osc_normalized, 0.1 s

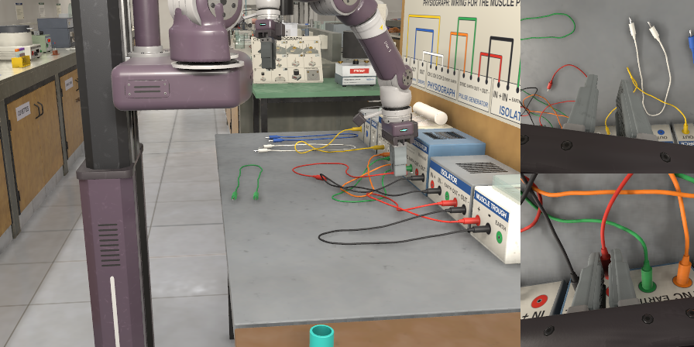R 513 80 830, 9 0 -100, 0 100 0, 11. L 241 470 1047, -1 -19 -98, 42 89 -17, 24. Base. Camera 56 -1256 1217, 9 96 -28, 100 -9 -1

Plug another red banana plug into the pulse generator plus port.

[0.020, -0.002, -0.001, 0.000, 0.000, 0.000, 1.00, 0.000, 0.000, 0.000, 0.000, 0.000, 0.000, 0.49, 0.000, 0.000, 0.000]
